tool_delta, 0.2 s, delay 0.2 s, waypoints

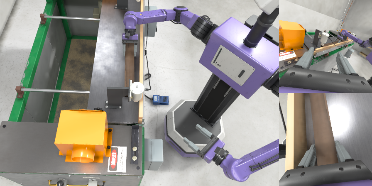R 11 1126 945, 1 83 -56, -100 0 -2, 57. L 281 907 344, -67 17 72, 71 -13 69, 69. Camera 2039, 6 86 51, 100 -6 0

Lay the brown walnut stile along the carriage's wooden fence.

R604496568498500504487 L345494531530484489483
